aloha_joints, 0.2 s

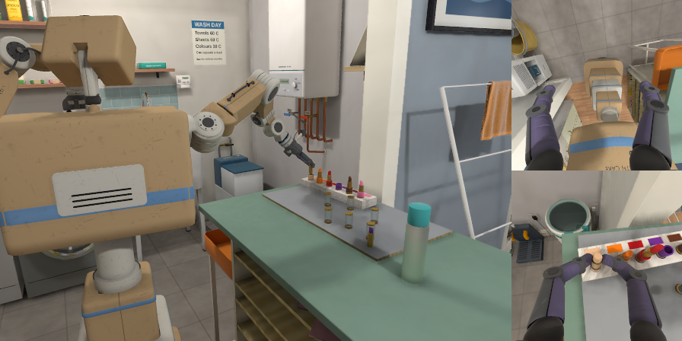R joints -40 128 -6 80 -54 -8 -72, 315 -785 109, -2 -71 -71, -100 2 0, 9, tips 0 -13 145, 0 13 146. L joints 144 -12 -128 64 -74 67 -113, 404 70 285, 0 0 -100, 0 -100 0, 126, tips 0 75 146, 0 -74 147. Torso joints 479. Base. Camera -961 -63 501, 90 -34 -27, -36 -93 -2
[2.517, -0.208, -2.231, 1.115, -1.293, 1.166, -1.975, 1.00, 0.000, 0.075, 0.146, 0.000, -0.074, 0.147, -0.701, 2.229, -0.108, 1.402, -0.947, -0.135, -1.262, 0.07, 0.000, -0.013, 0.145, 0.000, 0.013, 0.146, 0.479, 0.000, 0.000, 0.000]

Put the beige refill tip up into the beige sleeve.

[2.517, -0.208, -2.231, 1.115, -1.293, 1.166, -1.975, 1.00, 0.000, 0.075, 0.146, 0.000, -0.074, 0.147, -0.704, 2.227, -0.108, 1.401, -0.944, -0.137, -1.262, 0.00, 0.000, 0.006, 0.135, 0.000, -0.017, 0.130, 0.479, 0.000, 0.000, 0.000]
